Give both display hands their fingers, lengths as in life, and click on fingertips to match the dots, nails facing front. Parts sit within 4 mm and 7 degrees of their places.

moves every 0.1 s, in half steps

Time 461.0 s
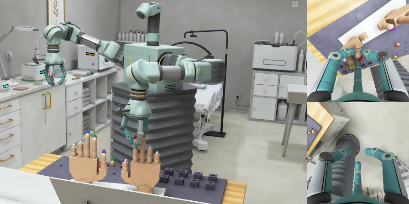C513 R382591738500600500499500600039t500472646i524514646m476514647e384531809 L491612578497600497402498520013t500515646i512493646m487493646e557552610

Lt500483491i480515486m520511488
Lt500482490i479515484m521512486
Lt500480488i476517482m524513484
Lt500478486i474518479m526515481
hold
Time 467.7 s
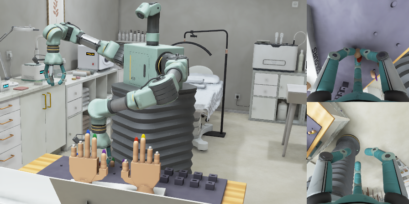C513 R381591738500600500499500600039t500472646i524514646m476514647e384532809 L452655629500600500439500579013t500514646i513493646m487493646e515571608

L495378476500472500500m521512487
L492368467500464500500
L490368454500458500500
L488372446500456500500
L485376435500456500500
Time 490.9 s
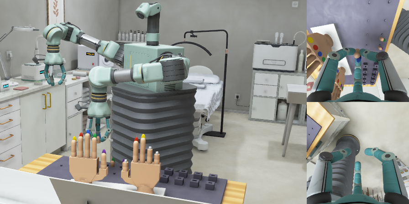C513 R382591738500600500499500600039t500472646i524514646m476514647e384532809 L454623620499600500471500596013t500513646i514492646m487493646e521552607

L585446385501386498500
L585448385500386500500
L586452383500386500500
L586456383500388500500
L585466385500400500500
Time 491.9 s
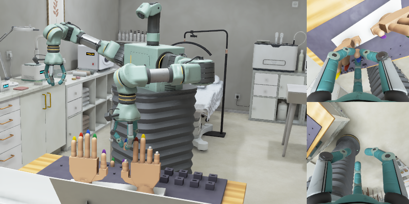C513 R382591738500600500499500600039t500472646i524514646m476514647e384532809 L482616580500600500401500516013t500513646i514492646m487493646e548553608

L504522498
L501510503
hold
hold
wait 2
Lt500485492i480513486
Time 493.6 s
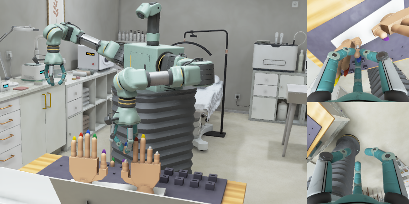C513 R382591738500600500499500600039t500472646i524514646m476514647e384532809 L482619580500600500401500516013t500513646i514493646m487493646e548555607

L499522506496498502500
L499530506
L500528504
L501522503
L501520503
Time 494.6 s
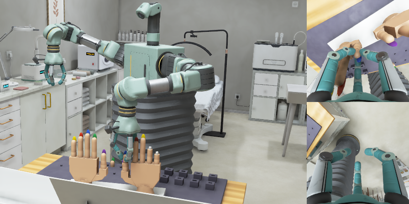C513 R382591738500600500499500600039t500472646i524514646m476514647e384532809 L482627581499600498401499515012t500513646i514493646m488493645e548558607

Lt500479487i472517479m525514482
hold
hold
L501508503
L502516501
L502522501
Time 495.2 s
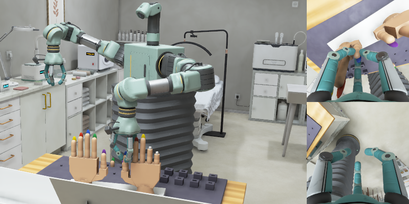C513 R382591738500600500499500600039t500472646i524514646m476514647e384532809 L482628581498600498401499515012t500512645i514493646m488492645e548559607

L504528500
L505528499
Li472516481m525515482
hold
hold
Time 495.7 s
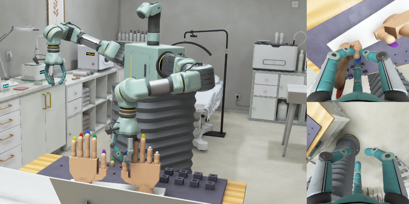C513 R382591739500600499499501600039t500472646i524514646m476514647e384532809 L482628581498600497401498515012t500511645i513492645m488492645e548559607

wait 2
L504514500t500490495i485509492m514508492
L502504501t500500501i499500500m501500500
L501498503t500501500i501500500m499500500
L501492503t500503500i502499500m498499500
L502468504t500504500i503499500m498499500
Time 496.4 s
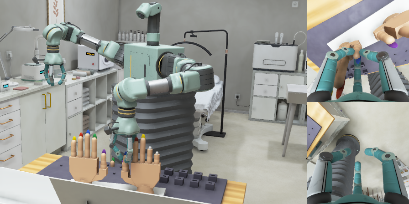C513 R381591738500600500499500600039t500472646i524514646m476514647e384532809 L481628581499600498401499515017t500513645i515490646m486490645e548559607

L502440504t500510500i507497500m493497500
L502402513500500500500t500511501i508496501m490495501
L500380523501500498500t500509501m492497501
L497374547t500505501m496498501
L496386570503498499500
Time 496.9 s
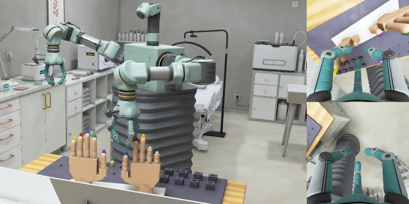C513 R382591738500600500499500600039t500472646i524514646m476514647e384532809 L481611583499600499401499515037t500526646i523487647m476486646e549552608

L493426598503486499500t500502500
L492470619503468499500
L490518629504446498500t500501500
L490548629503430499500
L491570625503420499500
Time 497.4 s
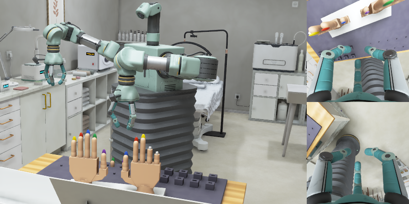C513 R382591738500600500499500600039t500472646i524514646m476514647e384532809 L479605605500600500400500491039t500528646i524486647m476486646e550551608

L492580619502414501500
L494588613502412501500
L492594607500412500500
L492600603502412501500e455558494
L493602601502412501500e449562495
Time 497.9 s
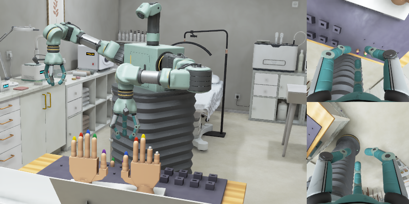C513 R382591738500600500499500600039t500472646i524514646m476514647e384532809 L478623628500600499422500437039t500528646i524486647m476486646e545561607

L494604596502414501500
L495604590502420501500
L497598575500438500500
L497586559500458500500
L499566537500476500500
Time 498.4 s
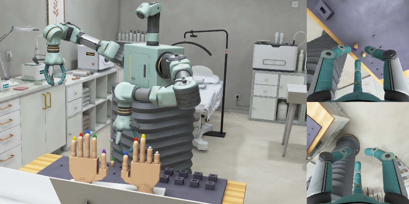C513 R382591738500600500499500600039t500472646i524514646m476514647e384532809 L476644644500600500462500408039t500528646i524486647m476486646e535575607

L499546521
L500526507
hold
hold
hold
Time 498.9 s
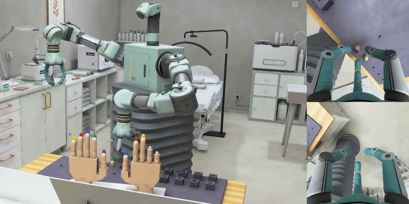C513 R382591738500600500499500600039t500472646i524514646m476514647e384532809 L476650647500600500466500406039t500528646i524486647m476486646e533580608

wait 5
L503498499
hold
hold
hold
L503514502t500497500i496502500m503502500
L503528502t500496500m504503500
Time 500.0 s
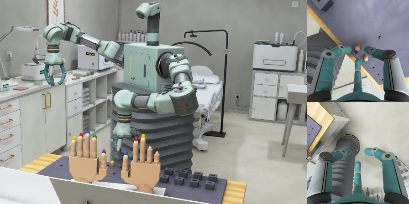C513 R382591738500600500499500600039t500472646i524514646m476514647e384532809 L476651647500600500466500406036t500526646i522487647m477487647e534580608

L503542502500498500500t500496500i495503500
L502544501t500496500i495503500m504502500
L502538501t500496500i495503500m504502500
L502528501t500496500i495503500m504502500
Lt500496500i495503500m504502500
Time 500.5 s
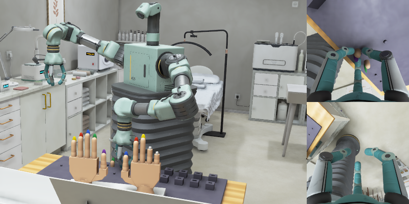C513 R382591738500600500499500600039t500472646i524514646m476514647e384532809 L476659647500600500467500406022t500520646i515491647m483490647e534585609

Lt500496500i495503500m504503500
Lt500496500i495503500m504503500
Lt500496501i500500499m500500499
Lt500496500m500499499
L502496501t500496498i491504496m508504497
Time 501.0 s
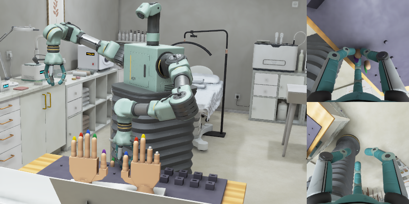C513 R382591738500600500499500600039t500472646i524514646m476514647e384532809 L476659647500600500467500406017t500515647i514492647m484491647e534585609

L503482499t500488493i479512489m520511490
L505460496t500481488i471517480m528517481
L511426478499502502500t500479487i471517477m530516478
L517400459499506502500i471516478m529515479
L526384436500510500500
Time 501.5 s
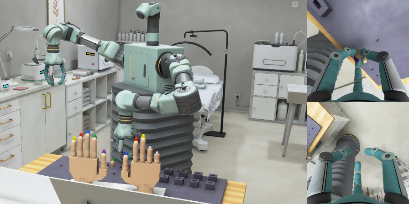C513 R381591738500600500499500600039t500472646i524514646m476514647e384532809 L478648643500600500466500406012t500514646i511494646m486493646e537580608

L534380423500514500500
L536382412500516500500t500480488
L539384407500518500500
L539388402500518500500
L540392401501516498500
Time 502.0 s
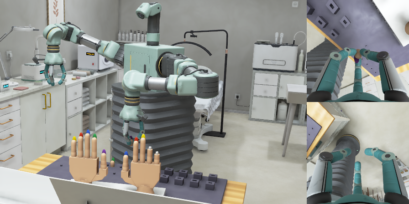C513 R382591738500600500499500600039t500472646i524514646m476514647e384532809 L485625624499600500455500411012t500514645i511494646m486493646e552565608

L541396396500516500500
L542400395500516500500
L544404391498518499500
L545408389498518499500
L547412386498518499500
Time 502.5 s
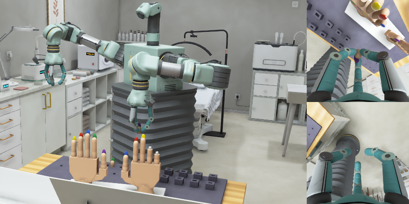C513 R382591738500600500499500600039t500472646i524514646m476514647e384532809 L493606602500600500445500416012t500514645i511494646m486493646e562557611

L548420384500518500500e509468505
L549438383500516500500e501472503
L546462388498514499500i471515479m529515479e489474498
L537502410
L524536440
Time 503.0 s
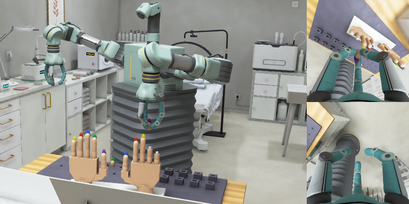C513 R382591738500600500499500600039t500472646i524514646m476514647e384532809 L502598580499600501438500422012t500514645i511494646m486493646e564552612

L513548470
L506544490
L503526499
hold
hold
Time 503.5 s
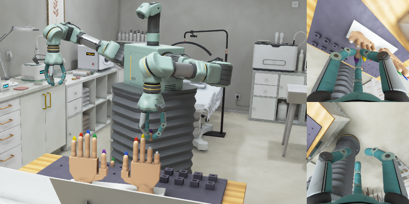C513 R382591738500600500499500600039t500472646i524514646m476514647e384532809 L503605577500600500438500422012t500514645i511494646m486493646e564555612

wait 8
L500496504
hold
hold
hold
L501510503501506498500
L502522501500510496500
L502530501500512496500
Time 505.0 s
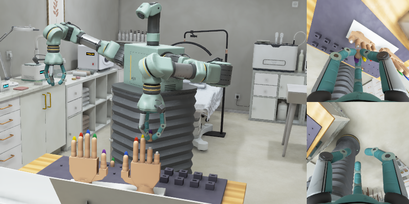C513 R382591738500600500499500600039t500472646i524514646m476514647e384532809 L503606577501600500436500423012t500514645i511494646m486493646e564555612

L502526501
L501522503
L502518504500502500500
L502518504
L503518502
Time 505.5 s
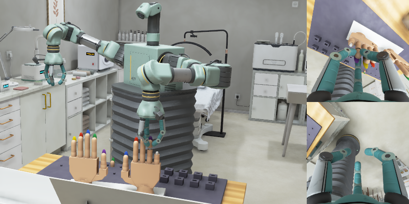C513 R382591738500600500499500600039t500472646i524514646m476514647e384532809 L503612577502600500433502426012t500514645i511494646m486493646e564557611

L501514503
hold
hold
Li471514479m530515479
hold
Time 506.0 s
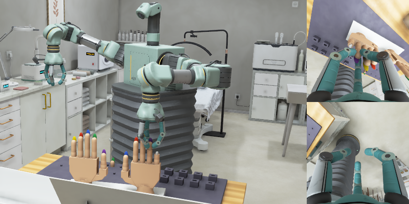C513 R382591738500600500499500600039t500472646i524514646m476514647e384532809 L503613577502600500433501426012t500514645i511494646m486492646e564557611

hold
L503510502
L503516502
L504524500
L505528499
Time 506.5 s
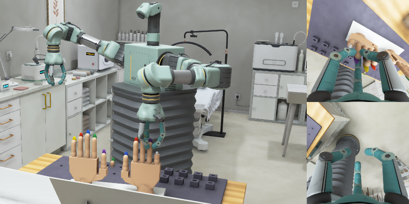C513 R382591739500600500499500600039t500472646i524514646m476514647e384532809 L503614577501600500433501426012t500513645i511493646m486492646e564557611

L505528499i472517478m529516479
hold
hold
hold
L504514500t500485492i478512485m522512486
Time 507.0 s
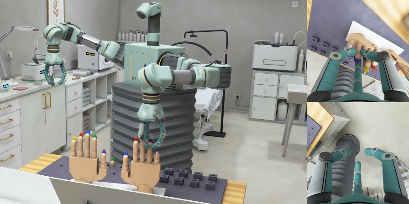C513 R382591739500600499499501600039t500472646i524514646m476514647e384532809 L503614577501600499433500426012t500514645i511494646m486493646e563558611

L502504504t500495497i492505496m508505496
L501498503t500501500i500500501m499500500
L501490503t500502500i501499500m499499500
L502468504t500503500i502499500m498499500
L500440507t500504500i503498500m497498500
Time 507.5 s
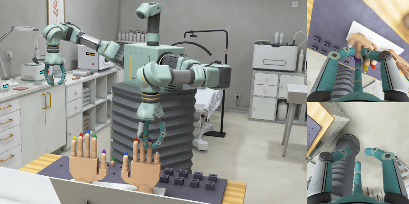C513 R382591738500600500499500600039t500472646i524514646m476514647e384532809 L503612577502600500433502426019t500517645i514493646m483491646e563557611

L494404522499502502500t500511501i512493500m492495500
L482388543t500509501i510494500m493495500
L464398572499504502500
L449428598499506502500
L439468615501506503500
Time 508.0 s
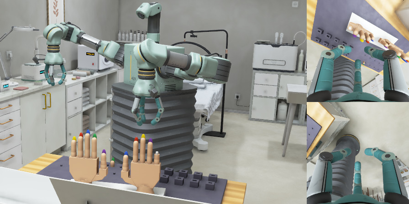C513 R382591738500600500499500600039t500472646i524514646m476514647e384532809 L497594588501600499431500427038t500527646i524487646m476486646e562551611

L435502624501506503500t500501500
L437530625502506501500
L438548624502506501500
L439560618502506501500
L440568616502506501500
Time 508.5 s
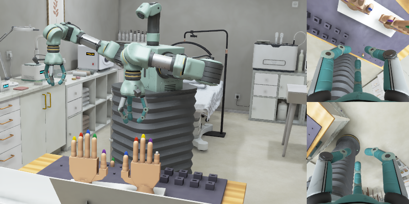C513 R382591738500600500499500600039t500472646i524514646m476514647e384532809 L484602612500600499428500430039t500528646i524487646m476486646e555553609

L443576611502506501500e430528484
L445582607502506501500e422530486
L448588604502506501500e417538488
L450592600500506500500
L450598596500506500500
